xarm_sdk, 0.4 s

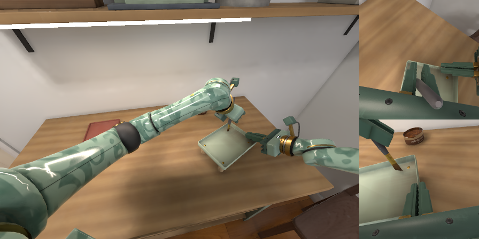R 619 -131 64, 50 73 -47, 82 -57 -1, 2. L 635 -47 132, 53 -40 -74, -58 -81 2, 10. Base. Head 19 43. Camera 177 27 497, 69 24 -68, 32 -95 0
right.set_servo_cartesian([619.3, -131.1, 63.9, -178.3, -62.1, 53.6])
right.set_gripper_position(16)
left.set_servo_cartesian([635.3, -46.8, 131.8, 178.2, -41.9, -34.2])
left.set_gripper_position(80)
base.move(0.0, 0.0, 0.0)
head.move(19.0, 43.1)

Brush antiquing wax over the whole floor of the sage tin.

right.set_servo_cartesian([619.5, -131.2, 62.4, -177.8, -61.9, 53.2])
right.set_gripper_position(0)
left.set_servo_cartesian([645.0, -34.5, 128.2, 180.2, -41.5, -35.1])
left.set_gripper_position(0)
base.move(0.0, 0.1, 0.0)
